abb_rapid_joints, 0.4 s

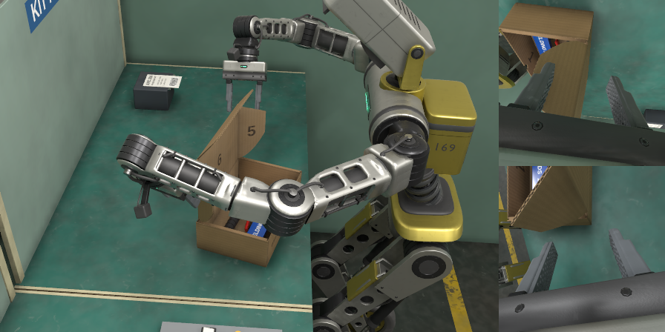R joints 79 47 -63 108 -74 84 -26, 415 -98 201, -3 53 -85, 100 -4 -6, 62. L joints 89 42 -71 55 111 -112 -92, 507 279 202, -26 -46 -85, 91 -42 -5, 62. Torso joints 354. Base. Camera 285 1234 1028, 6 -79 -60, -99 -10 3
T_ROB_R: MoveAbsJ [79.4,47.0,-62.7,107.6,-73.6,83.9,-25.8], vmax, fine, tool0;
T_ROB_R: g_MoveTo 62.4;
T_ROB_L: MoveAbsJ [89.1,42.3,-70.7,54.6,111.5,-112.4,-92.4], vmax, fine, tool0;
T_ROB_L: g_MoveTo 62.4;
Set_torso [353.7];
Set_base [0.0,0.0,0.0];

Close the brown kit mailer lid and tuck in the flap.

T_ROB_R: MoveAbsJ [76.9,45.7,-61.7,108.3,-73.8,80.0,-30.4], vmax, fine, tool0;
T_ROB_R: g_MoveTo 68.4;
T_ROB_L: MoveAbsJ [86.5,42.9,-68.8,57.6,114.6,-112.2,-94.2], vmax, fine, tool0;
T_ROB_L: g_MoveTo 68.4;
Set_base [-0.1,0.0,0.0];
